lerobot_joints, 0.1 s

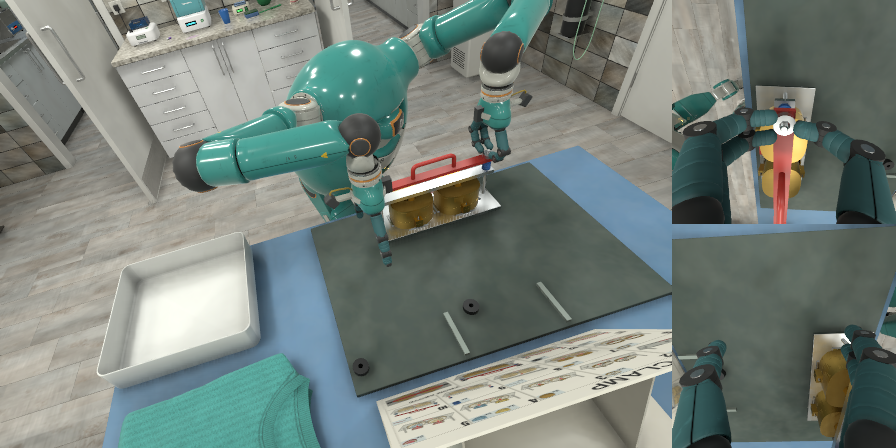R joints 117 101 -76 122 110 -92 -103, 406 -326 129, 1 0 -100, -88 48 -1, 126, tips 0 -75 146, 12 74 147, -12 74 147. L joints 138 45 -89 95 -64 86 46, 458 9 145, -1 2 -100, 86 -50 -2, 15, tips 0 18 130, 12 -14 131, -12 -14 131. Torso joints 399. Base. Camera 801 -671 686, -60 39 -70, 67 72 -18
{"right_j1.pos": 116.9, "right_j2.pos": 101.0, "right_j3.pos": -76.2, "right_j4.pos": 121.5, "right_j5.pos": 110.0, "right_j6.pos": -92.4, "right_j7.pos": -103.4, "right_grip.pos": 100, "right_thumb_x.pos": 0.0, "right_thumb_y.pos": -75.0, "right_thumb_z.pos": 145.6, "right_index_x.pos": 11.5, "right_index_y.pos": 73.8, "right_index_z.pos": 146.5, "right_middle_x.pos": -11.5, "right_middle_y.pos": 73.7, "right_middle_z.pos": 146.6, "left_j1.pos": 137.6, "left_j2.pos": 45.3, "left_j3.pos": -89.1, "left_j4.pos": 95.3, "left_j5.pos": -63.5, "left_j6.pos": 85.9, "left_j7.pos": 46.4, "left_grip.pos": 12, "left_thumb_x.pos": 0.0, "left_thumb_y.pos": 18.1, "left_thumb_z.pos": 129.9, "left_index_x.pos": 11.5, "left_index_y.pos": -14.4, "left_index_z.pos": 130.5, "left_middle_x.pos": -11.5, "left_middle_y.pos": -14.3, "left_middle_z.pos": 130.6, "t1.pos": 399.5, "forward.pos": 0.0, "left.pos": 0.0, "turn_left.pos": 0.0}

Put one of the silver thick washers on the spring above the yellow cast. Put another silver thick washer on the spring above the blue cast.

{"right_j1.pos": 116.9, "right_j2.pos": 101.0, "right_j3.pos": -76.2, "right_j4.pos": 121.5, "right_j5.pos": 110.0, "right_j6.pos": -92.4, "right_j7.pos": -103.4, "right_grip.pos": 100, "right_thumb_x.pos": 0.0, "right_thumb_y.pos": -74.2, "right_thumb_z.pos": 146.2, "right_index_x.pos": 11.5, "right_index_y.pos": 74.2, "right_index_z.pos": 146.4, "right_middle_x.pos": -11.5, "right_middle_y.pos": 74.1, "right_middle_z.pos": 146.4, "left_j1.pos": 137.5, "left_j2.pos": 45.3, "left_j3.pos": -89.2, "left_j4.pos": 95.3, "left_j5.pos": -63.5, "left_j6.pos": 85.9, "left_j7.pos": 46.4, "left_grip.pos": 11, "left_thumb_x.pos": 0.0, "left_thumb_y.pos": 19.1, "left_thumb_z.pos": 130.3, "left_index_x.pos": 11.5, "left_index_y.pos": -14.4, "left_index_z.pos": 130.5, "left_middle_x.pos": -11.5, "left_middle_y.pos": -14.3, "left_middle_z.pos": 130.6, "t1.pos": 399.4, "forward.pos": 0.0, "left.pos": 0.0, "turn_left.pos": 0.0}
